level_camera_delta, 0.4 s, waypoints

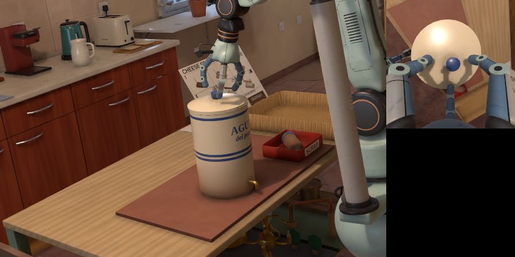R 19 474 1726, -25 96 12, 6 -10 99, 81, tips 0 -48 147, 41 23 147, -44 26 147. Base. Camera 814, -4 32 95, 99 13 0

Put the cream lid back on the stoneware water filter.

R511445495500500500515t500492500i508505500m496502501 B500500500
